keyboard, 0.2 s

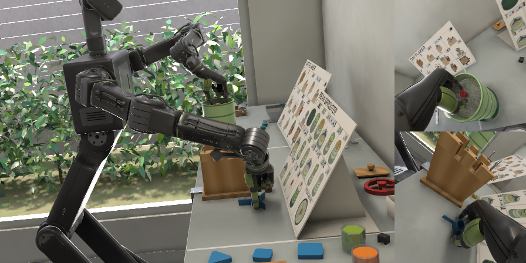R 93 568 1327, 0 100 1, 11 -1 99, 29, tips 16 17 125, 15 77 125, 6 43 74, -10 40 66, -21 39 60. L 26 380 1778, -1 100 0, -99 -1 -12, 14, tips 15 -26 124, 15 -67 125, 7 -43 74, -10 -40 66, -21 -39 60. Base. Camera 583, -3 26 97, 99 13 0

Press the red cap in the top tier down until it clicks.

-
